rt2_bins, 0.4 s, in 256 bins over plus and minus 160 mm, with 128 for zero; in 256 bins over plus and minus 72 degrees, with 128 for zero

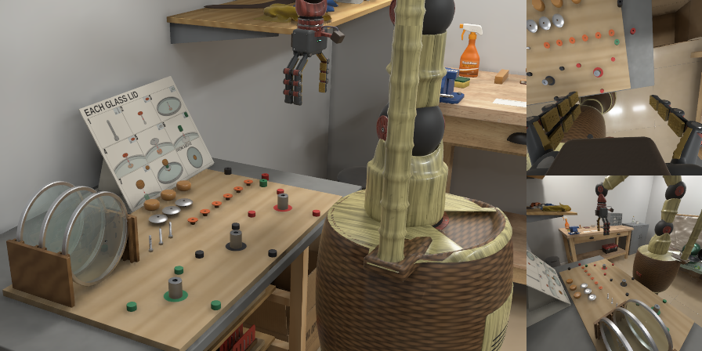R 424 -261 299, 0 0 -100, 0 -100 0, 132. Base. Camera -469 1243 772, 53 -77 -37, -82 -57 1

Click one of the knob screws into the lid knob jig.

0 127 126 128 128 128 128 0 119 95 145
